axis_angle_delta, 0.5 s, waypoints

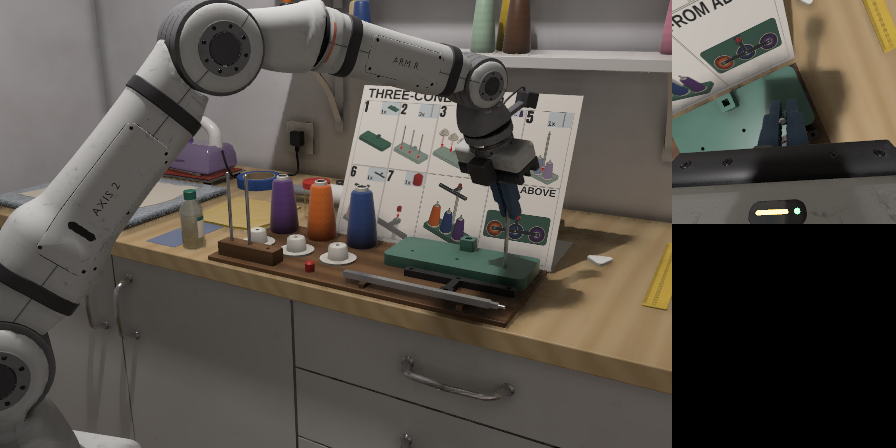R 565 -520 126, 35 -27 -90, -60 -80 1, 5. Camera -449 -511 421, 92 24 -31, 25 -97 -1

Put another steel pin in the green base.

position: -0.1 0.2 0.3; rotation: 0.64 0.75 -0.15 0.1; gripper: 1.9
